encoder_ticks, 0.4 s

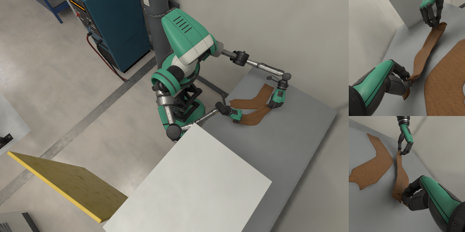R joints 67 37 -64 115 42 -65 35, 521 2 868, 13 9 -99, 80 58 16, 0, tips 16 44 122, 22 55 126, 5 53 126, -13 47 122, -28 49 109. L joints 72 32 -34 50 88 -81 -66, 663 245 863, 6 -14 -99, -36 92 -15, 0, tips 17 -42 123, 22 -57 126, 5 -56 125, -13 -50 122, -28 -52 109. Torso joints 190. Base. Camera 539 -602 1993, -30 28 -91, 76 65 -5
2808,2472,1325,3356,2524,1305,2444,0,16,44,122,22,55,126,5,53,126,-13,47,122,-28,49,109,2870,2412,1657,2616,3046,1122,1294,0,17,-42,123,22,-57,126,5,-56,125,-13,-50,122,-28,-52,109,190,0,0,2048

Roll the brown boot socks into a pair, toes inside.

2854,2332,1284,3259,2503,1304,2443,0,21,80,99,19,29,112,5,39,118,-13,48,122,-28,49,109,2800,2528,1717,2702,3076,1128,1331,0,22,-80,99,19,-31,113,5,-43,119,-13,-49,121,-28,-52,109,190,0,0,2048
